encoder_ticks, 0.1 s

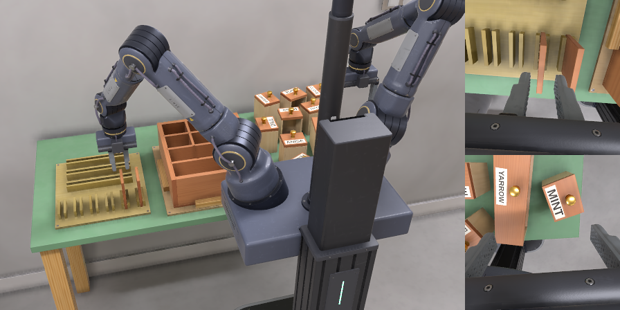R joints 6 3 5 126 -26 54 14, 320 -256 245, 0 0 -100, 1 -100 0, 110. L joints 60 21 16 107 -30 42 -26, 311 499 145, 0 0 -100, -1 -100 0, 28. Torso joints 576. Base. Camera -1039 509 1147, 78 -21 -59, -26 -97 0
2120,2080,2104,3484,1757,2657,2207,110,2736,2284,2236,3261,1710,2529,1750,28,576,0,0,2048

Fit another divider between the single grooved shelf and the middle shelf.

2120,2080,2104,3484,1756,2657,2207,110,2736,2288,2232,3261,1706,2524,1751,28,576,0,0,2048
